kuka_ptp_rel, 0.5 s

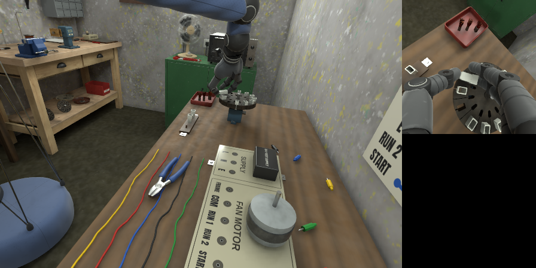R joints 69 34 -61 37 -74 11 77, 1030 -379 133, 21 55 -81, 95 7 29, 21, tips 0 -27 176, 15 9 178, -15 25 178. Torso joints 862. Base. Camera 597 -1157 407, 36 79 -49, 93 -37 8

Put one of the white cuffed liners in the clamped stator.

PTP_REL {A1 0.17, A2 0.32, A3 0.25, A4 0.72, A5 -0.33, A6 -0.24, A7 0.47}
GRIP(1.6)
SET_thumb({thumb_x 0.0, thumb_y 4.9, thumb_z -0.8})
SET_index({index_x 0.0, index_y -4.3, index_z -1.1})
SET_middle({middle_x 0.0, middle_y -6.0, middle_z -1.8})
